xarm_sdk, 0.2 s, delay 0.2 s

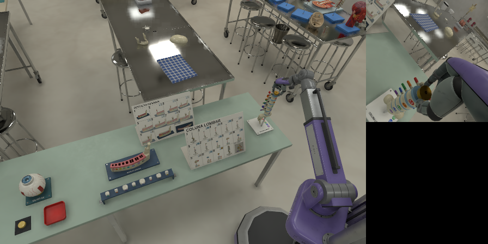R 509 -503 362, 0 0 -100, 96 -27 0, 12, tips 15 25 122, 15 69 123, 6 36 86, -9 32 79, -18 32 71. Base. Camera 402 798 1390, 34 -55 -76, -83 -56 3
arm.set_servo_cartesian([509.0, -502.6, 362.2, -179.8, 0.2, 74.3])
arm.set_gripper_position(111)
arm.move_thumb(15.1, 25.5, 122.0)
arm.move_index(15.4, 69.2, 122.6)
arm.move_middle(6.0, 36.1, 86.4)
arm.move_ring(-8.6, 31.6, 78.7)
arm.move_little(-18.2, 32.4, 70.5)
base.move(0.0, 0.0, 0.0)

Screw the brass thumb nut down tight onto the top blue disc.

arm.set_servo_cartesian([509.2, -502.7, 361.8, -180.0, 0.0, 29.1])
arm.set_gripper_position(3)
arm.move_thumb(21.2, 68.3, 98.3)
arm.move_index(23.3, 24.4, 102.1)
arm.move_middle(6.1, 33.7, 81.1)
arm.move_ring(-8.5, 30.3, 73.2)
arm.move_little(-16.0, 31.4, 65.2)
base.move(-0.1, -0.1, 0.0)
